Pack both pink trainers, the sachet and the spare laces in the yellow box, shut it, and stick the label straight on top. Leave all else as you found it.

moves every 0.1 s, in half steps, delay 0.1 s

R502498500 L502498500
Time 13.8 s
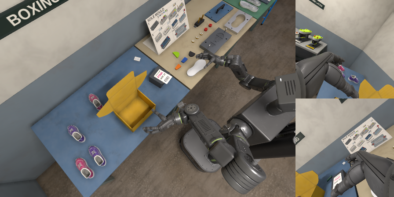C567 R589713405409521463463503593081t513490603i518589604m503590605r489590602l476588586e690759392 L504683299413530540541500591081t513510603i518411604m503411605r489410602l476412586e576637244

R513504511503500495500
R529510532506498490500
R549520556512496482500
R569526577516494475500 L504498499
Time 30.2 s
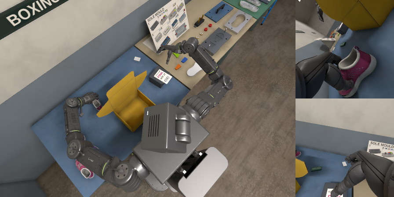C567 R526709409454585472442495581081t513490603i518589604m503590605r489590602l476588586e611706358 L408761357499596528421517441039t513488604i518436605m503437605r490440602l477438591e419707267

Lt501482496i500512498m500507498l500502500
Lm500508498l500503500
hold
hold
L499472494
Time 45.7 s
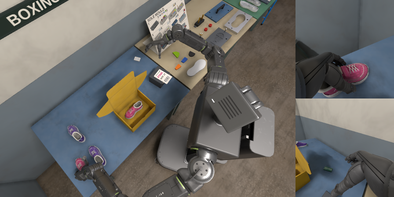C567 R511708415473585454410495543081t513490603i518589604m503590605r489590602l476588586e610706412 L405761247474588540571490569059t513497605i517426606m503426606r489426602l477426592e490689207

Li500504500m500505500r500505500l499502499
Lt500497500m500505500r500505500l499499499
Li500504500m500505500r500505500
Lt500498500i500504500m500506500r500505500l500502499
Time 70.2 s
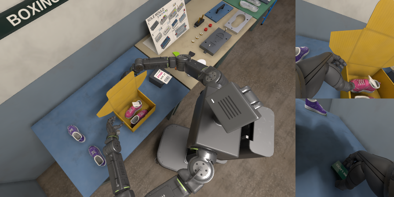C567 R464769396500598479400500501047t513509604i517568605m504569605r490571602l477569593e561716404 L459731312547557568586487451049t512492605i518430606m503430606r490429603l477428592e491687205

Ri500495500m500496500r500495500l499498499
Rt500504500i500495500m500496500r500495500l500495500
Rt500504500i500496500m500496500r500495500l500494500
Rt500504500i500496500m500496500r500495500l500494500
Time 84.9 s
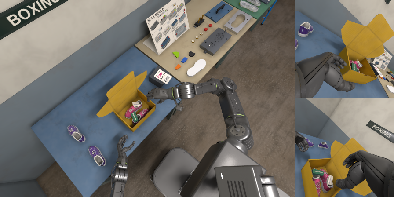C567 R509700332467594503407467518042t512512604i518566605m503566605r489567602l477569592e610699350 L474738284562525574578474443049t512492605i518430606m503430606r490429603l477428592e468701167

R407428563508516515500 L373482528506488490500
R401436558507514513500 L378466541503490495500
R404442553507510513500 L385452550501492498500e465432583
R413448547507508511500 L393442558500494498500e473434587
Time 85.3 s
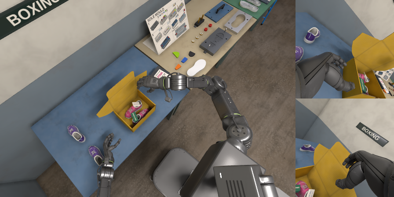C567 R495688344460591509412459525042t512512604i518566605m503566605r489567602l477569592e595697351 L453737288558518579580471448049t512492605i518430606m503430606r490429603l477428592e461690176

R427458539506508509500 L401436564e479438594
R449470527 L408434567e484442601
R471484516 L415436563500498500500e491448601
L426442556
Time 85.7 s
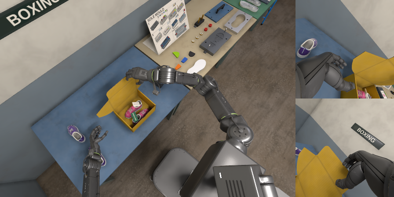C567 R482680351456589514415454527042t512512604i518566605m503566605r489567602l477569592e583694350 L435728298557517580581470449049t512492605i518430606m503430606r490429603l477428592e457680191

R498496500 L440450546
R501498498500500502500 L457462534500498500500
L476478520
hold
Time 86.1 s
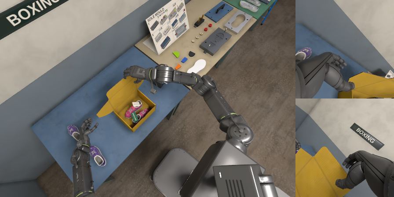C567 R480680352456588514416453527042t512512604i518566605m503566605r489567602l477569592e581693349 L424719306557517581581470449049t512492605i518430606m503430606r490429603l477428592e457673204

hold
hold
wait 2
Lt511494501i500493499m500497500
Lt534476495i501478496m500486502r499492500l500498499
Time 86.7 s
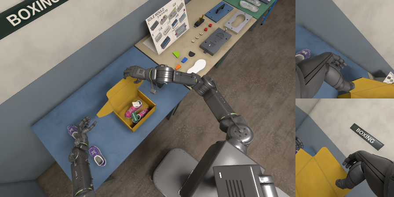C567 R480680352455588514416453527042t512512604i518566605m503566605r489567602l477569592e581693349 L423718308556516581581470450049t512492605i518430606m503430606r490429603l477428592e457673206

Lt546456482i503463487m500463495r498475497l497493497
Lt534442467i504462481m500449483r497459487l493479490
Lt501440461m501457479r497463484l491474484
Lt489461473i502488491r498475483l493480486
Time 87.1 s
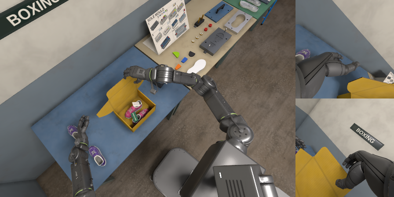C567 R480680352455588514416453527042t512512604i518566605m503566605r489567602l477569592e581693349 L423718308556516581581470450046t560453590i520395595m503395602r488405600l474419589e457673206

Lt487481487i501493493l497490491
Lt494494495i501495495m500498497r499494494l499496496
Lt496497498i500496495m500500499l499497496
Rt511505501i500508500m500503501 Li500498497
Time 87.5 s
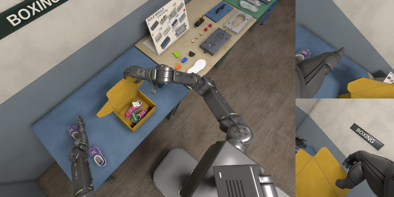C567 R480680352455588514416453527042t512512604i518566605m503566605r489567602l477569592e581693349 L423718308556516581581470450025t549414563i522381584m504371586r485379583l467399575e457673206

Rt534522495i501519498m500513502r500508500l499502500 Li500498498m500501500r500500499
Rt545541482i503539488m500541496r498526498l497510497 Lt499500501m500501500r500499498
Rt534555468i504544479m500548489r497543488l494519493 Li500499498m500497496r500500499
Rt504557461i503532480m500544480r497542482l492525487 Li500499498r500500501
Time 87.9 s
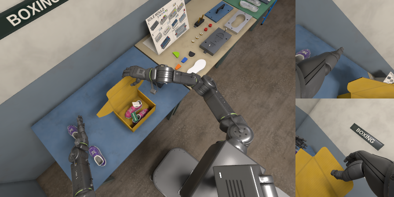C567 R480680352455588514416453527042t544530601i519586603m503583608r489577603l476572591e581693349 L423718308556516581581470450022t547413562i522380582m504375591r485378582l467397572e457673206

Rt490539473m501524483r498524486l494521487 Lr500501501
Rt487520486i501506494m501511490r499509493l496513490
Rt494506496m500505495r499506494l498506494 Li500498498
R502502500t496502500l499503496
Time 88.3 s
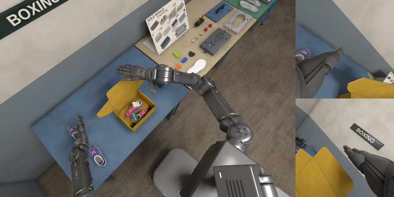C567 R480680352455588514416453527025t551585563i522619583m504626588r486616587l468599577e581693349 L423718308556516581581470450023t546413563i522381583m504374589r485379582l467397572e457673206

R502522500t497501500l499503496 Lm500501500
R502548500500502500500 Li500498498m500497496
R504566499 Lm500497496
R505574497
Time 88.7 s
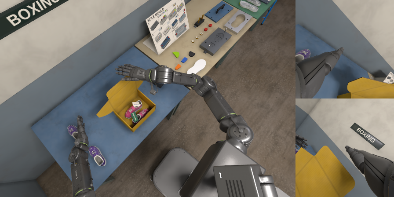C567 R480683352455588515416453527025t547587563i523620582m503629586r485621582l467602572e582695349 L423718308556516581581470450023t546413563i522379581m504375591r485379582l467397572e457673206

R510566491
R515552486
R522536480
R529524474
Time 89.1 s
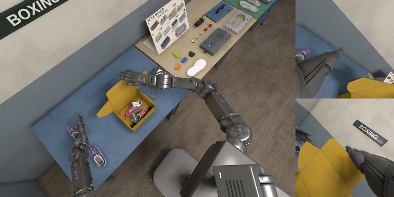C567 R481694351455588515416453528025t547587563i523620582m503629586r485621582l466603572e586701348 L423718308556517581581470450024t546413563i522379581m504374589r485379582l467397572e457673206

R533518469e527510501
R535518466i500500499e529508501
R538524463
R540534463i500498503
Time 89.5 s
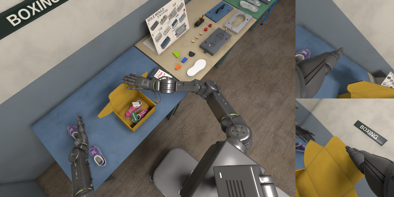C567 R485697347455588515417452528026t547587563i523622579m503629586r485621582l466603571e591703348 L423718308556516581581470450024t546413563i522379581m504374589r485379582l467397572e457673206

R540546463i500498502
R537558466i500497504l500499501
R530570472i500494507
R527572477i500494506l500499502
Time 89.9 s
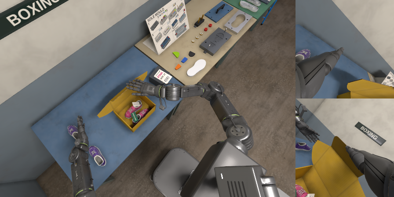C567 R492702340454587516417451528027t547587563i523623578m503629585r485622581l466604570e597707347 L423718308556516581581470450024t546413563i522379581m504374589r485379582l467397572e457673206

R524572480i499496503l500500501
R521572484i499499500 L503496497
R511570493i499500498
R500568502i499501497l500501499
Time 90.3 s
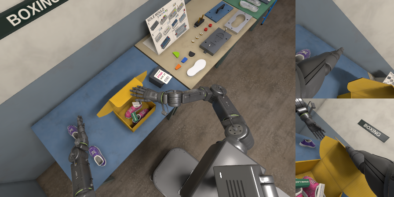C567 R495714337455588515417452528024t547587563i523618585m503629585r485622582l466604571e603712345 L423718308556516581581470450024t546413563i522379581m504374589r485379582l467397572e457673206

R492560508i499501497
R488550511i499501496
R492534508i501503496
R499518502
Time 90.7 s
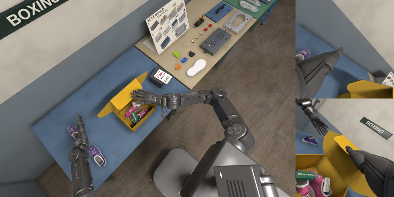C567 R495724338455588515416453528024t547587563i522618585m503630584r485623580l466604571e605716342 L423718308556517581581470450024t546413563i522379581m504374589r485379582l467397572e457673206

R516498492m500498502
R538482480r500498502e527486508
R559472471r500498502e544480510
R574470467m500499502e556472510
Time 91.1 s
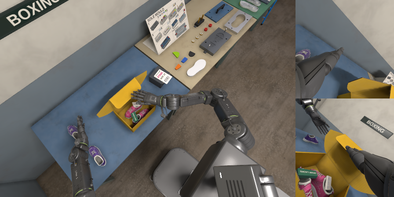C567 R496725337455588515416453528025t547587563i523620582m504629585r485622581l466604571e607716342 L423718308556516581581470450024t546413563i522379581m504374589r485379582l467397572e457673206

R589470484496502501500m500499502r500499502
R597472506490502502500m500500501
R574468533478504503500m500500499r501500500
R540460554465508507500r500501499
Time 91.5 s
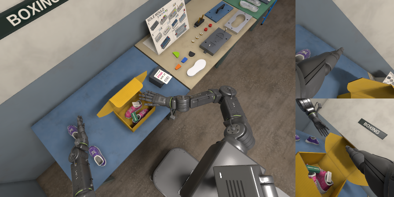C567 R509721334455588514417453529025t547587563i523620582m504628587r485621583l466604571e619710343 L423718308556516581581470450024t546413563i522379581m504374589r485379582l467397572e457673206

R505452567457510509500m500502497
R483450570453512510500m500502497
R473448571453512510500r500501499
R470448569453512510500r500501498
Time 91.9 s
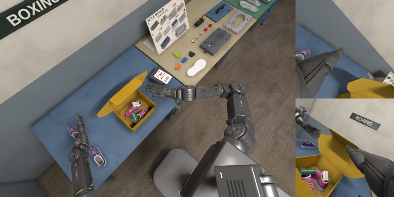C567 R513714343451587497420457543024t547587563i523620582m504627588r485622582l466604570e626702345 L423718308556517581581470450024t546413563i522379581m504374589r485379582l467397572e457673206

R472448569453512512500
R473452571453510512500
R473456573453512512500r500501499
R474460575453512510500r500501499
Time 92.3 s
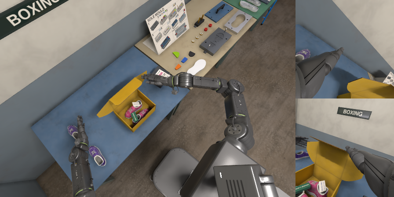C567 R508706354446581478426467558024t547587563i523620582m504627588r485621583l466604570e621701347 L423718308556517581581470450024t546413563i522379581m504374589r485379582l467397572e457673206

R478464576453512510500
R480470577453512512500r500502498
R486480582453512512500
R491490585453512512500
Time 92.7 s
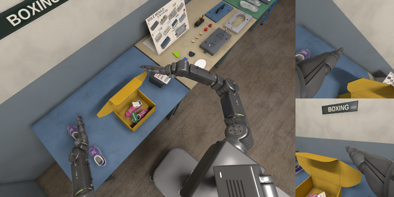C567 R503700367440570461431480570024t547587563i523620582m504627588r485622582l466604570e614701349 L423718308556517581581470450024t546413563i522379581m504374589r485379582l467397572e457673206

R493506584453512510500
R492518581453512510500
R484534568455512509500
R476546552455512509500 L502498500
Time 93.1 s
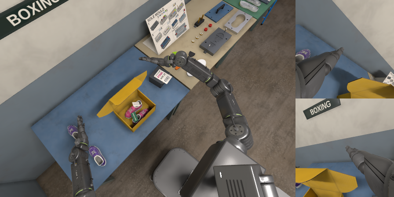C567 R501699380434554448436496577024t547587563i523620582m504627588r485622581l466604570e607703349 L423718308556517581581470450024t546413563i522379581m504374589r485379582l467397572e457673206

R467558533455514509500 L509500520
R457566519453514510500 L520500545
R455570509455512509500 L530500571
R453568504459512508500 L534498586
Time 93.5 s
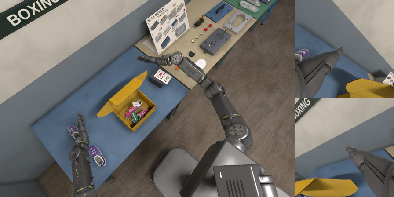C567 R496707387427535441441513580024t547587563i523620582m504627588r485622581l466604570e598707347 L424718311556517581581470450024t546413563i522379581m504374589r485379582l467397572e457673208

R461560500467510506500 L534498586
R468546498472508505500 L531498573
R481530497 L522498546
hold
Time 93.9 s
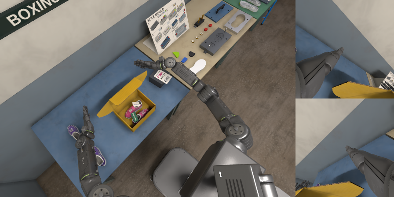C567 R489716388423520439445527579024t547587563i523620582m504627588r485622581l466604570e590711344 L428719323557517581581470450024t546413563i522379581m504374589r485379582l467397572e460675219

L506498507
hold
R501498498
hold
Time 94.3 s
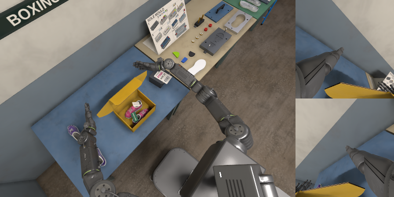C567 R487719388422516439445530578024t547587563i523620582m504627588r485622581l466604570e589712343 L430718328556517581581470450024t546413563i522379581m504374589r485379582l467397572e461676221

hold
hold
R501496496
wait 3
R494496477 L522496507
R487492458 L540494512
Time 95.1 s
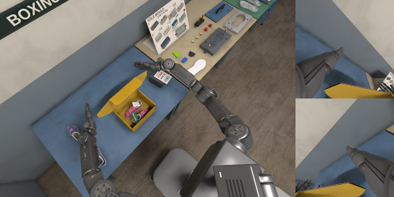C567 R487719388422517439445530578024t547587563i523620582m504627588r485622581l466604570e589712343 L430718328556517581581470450024t546413563i522379581m504374589r485379582l467397572e461676221

R487492441e522512497 L558492510
R498490435e537510499 L566494500
R513494431498502500500 L571494486500498500500
R525494430498506500500t499501500 L572496475502494500500
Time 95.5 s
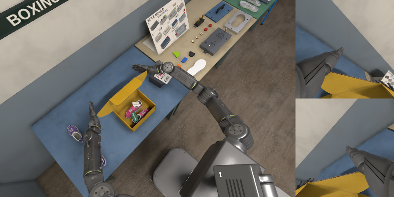C567 R486718381422517440446530578024t547587563i523620582m504627588r485622581l466604570e593714343 L437718329556517581581470450024t546413563i522379581m504374589r485379582l467397572e460676218

R529494427498510500500 L578494476502492500500
R523492422500514502500t500501500 L579492480500488500500
R514492418500516502500t501500500 L580490490500484500500t500500499
R504490417500520502500 L576488499500478500500
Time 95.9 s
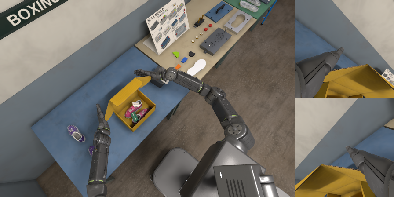C567 R490717370419517444450531581024t546588562i523620582m504627588r485622581l466604570e604715343 L449717326553517583583470454024t546413563i522379581m504374589r485379582l466397572e458684208

R489488418500524502500 L569486513502472500500t501500499
R479486425500528502500 L564486523502468501500t501500500
R470490439500530502500 L553490530504470501500e541590541
R470496454501528504500t499500500 L543496530507472502500e547584546
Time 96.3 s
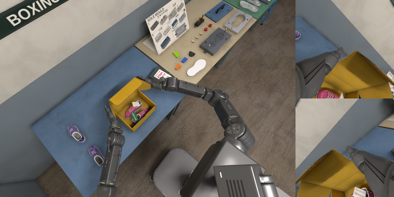C567 R488716357413517454460530587024t547587562i523620582m504628588r485622581l466604570e608720340 L461716328541518590589470465024t547413562i522379581m504374589r485379582l466397572e462701206

R480502462504522507500 L538504519507480504500e548580533
R497506464506512509500 L536510503510488506500t499500500e547576515
R517514461509506512500 L539516484511496510500e543570491
R530520457512500514500r500499500 L544522470514502513500m499498497e545570474
